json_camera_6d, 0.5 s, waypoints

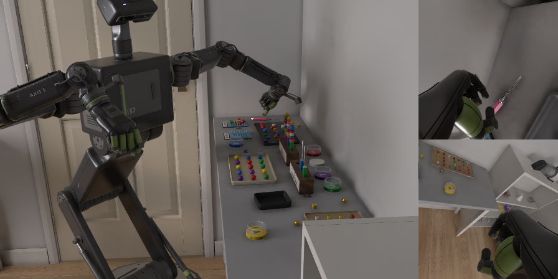R -209 43 1158, 5 94 34, 82 16 -55, 13, tips 17 27 106, 18 67 107, 7 44 74, -10 40 66, -21 39 60. L 256 -116 2184, -49 77 41, -24 33 -91, 8, tips 18 -31 106, 18 -64 108, 7 -43 75, -10 -40 66, -22 -39 60. Base. Camera 660, -4 -94 -34
{"right": {"position": [-0.209, 0.043, 1.158], "rotation": [0.569, -0.302, 0.765, 0.821, 0.156, -0.549], "gripper": 0.013, "thumb": [0.017, 0.027, 0.106], "index": [0.018, 0.067, 0.107], "middle": [0.007, 0.044, 0.074], "ring": [-0.010, 0.040, 0.066], "little": [-0.021, 0.039, 0.060]}, "left": {"position": [0.256, -0.116, 2.184], "rotation": [0.836, 0.549, -0.017, -0.238, 0.335, -0.912], "gripper": 0.008, "thumb": [0.018, -0.031, 0.106], "index": [0.018, -0.064, 0.108], "middle": [0.007, -0.043, 0.075], "ring": [-0.010, -0.040, 0.066], "little": [-0.022, -0.039, 0.060]}, "base": [0.000, 0.000, 0.000]}

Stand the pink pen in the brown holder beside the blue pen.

{"right": {"position": [-0.209, 0.042, 1.158], "rotation": [0.571, -0.316, 0.757, 0.819, 0.160, -0.551], "gripper": 0.014, "thumb": [0.017, 0.027, 0.106], "index": [0.018, 0.067, 0.107], "middle": [0.007, 0.044, 0.074], "ring": [-0.010, 0.041, 0.065], "little": [-0.021, 0.039, 0.059]}, "left": {"position": [0.256, -0.087, 2.194], "rotation": [0.836, 0.548, -0.015, -0.236, 0.335, -0.912], "gripper": 0.008, "thumb": [0.017, -0.031, 0.106], "index": [0.017, -0.064, 0.107], "middle": [0.007, -0.044, 0.074], "ring": [-0.010, -0.041, 0.066], "little": [-0.021, -0.039, 0.060]}, "base": [0.000, 0.000, -0.001]}
